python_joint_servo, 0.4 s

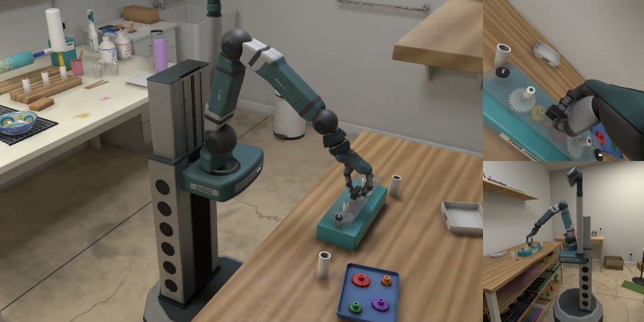R joints 2 5 123 16 0, 544 -4 111, 0 0 -100, 100 -4 0, 13, tips 15 33 123, 24 62 125, 6 62 124. Torso joints 486. Base. Camera 862 -1313 925, -42 77 -48, 88 48 0
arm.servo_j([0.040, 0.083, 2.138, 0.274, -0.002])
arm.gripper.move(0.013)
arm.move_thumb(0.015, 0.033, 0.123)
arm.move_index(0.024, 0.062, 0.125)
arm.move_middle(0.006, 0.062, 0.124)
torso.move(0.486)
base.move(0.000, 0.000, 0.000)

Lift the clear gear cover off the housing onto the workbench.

arm.servo_j([0.041, 0.070, 2.128, 0.298, -0.003])
arm.gripper.move(0.000)
arm.move_thumb(0.018, 0.058, 0.113)
arm.move_index(0.022, 0.049, 0.120)
arm.move_middle(0.005, 0.050, 0.119)
